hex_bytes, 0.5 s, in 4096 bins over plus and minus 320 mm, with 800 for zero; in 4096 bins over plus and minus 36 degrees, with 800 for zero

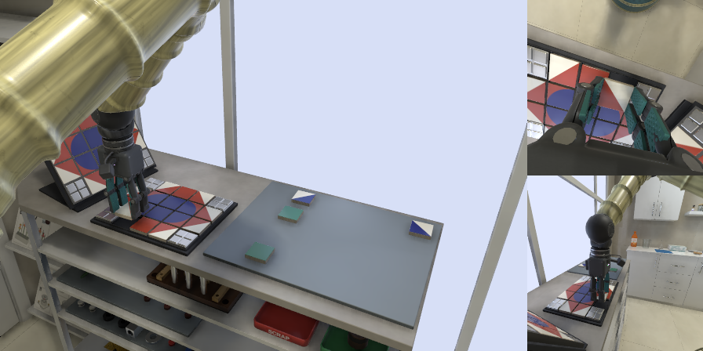R -303 573 867, 0 100 0, -91 0 42, 48. Camera 630, 0 50 87, 100 -1 0

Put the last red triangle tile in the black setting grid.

81982082880C802847A09
